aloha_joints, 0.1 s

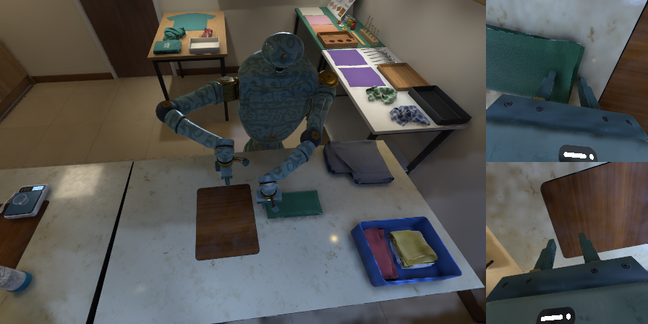R joints 115 58 -108 117 122 -97 -4, 461 -270 150, 0 -1 -100, 100 1 0, 44. L joints 82 -18 -82 37 97 -107 87, 552 -78 19, 1 11 -99, -5 -99 -11, 43. Torso joints 242. Base. Camera 1017 -241 981, -61 5 -79, 9 100 -1
[1.426, -0.317, -1.431, 0.648, 1.690, -1.867, 1.518, 0.39, 2.007, 1.013, -1.882, 2.035, 2.135, -1.699, -0.063, 0.40, 0.242, 0.000, 0.000, 0.000]

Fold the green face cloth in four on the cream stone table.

[1.420, -0.316, -1.432, 0.644, 1.684, -1.860, 1.511, 0.34, 2.006, 1.012, -1.882, 2.034, 2.135, -1.698, -0.064, 0.40, 0.242, 0.000, 0.000, 0.000]
